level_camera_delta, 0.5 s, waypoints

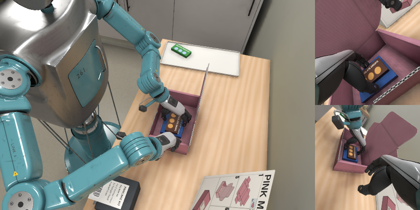R 20 729 327, 1 100 1, 78 -2 63, 45, tips 15 17 124, 21 76 125, 4 77 125. L 68 814 506, 2 100 1, -96 2 29, 67, tips 15 -5 124, 21 -88 125, 4 -88 125. Base. Camera 848, 0 81 58, 100 0 0

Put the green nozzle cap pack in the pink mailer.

R500500501500499500500t500500500i500501499m500500500 L504436514500500500501t500500500i500500500m500500500 B500500500
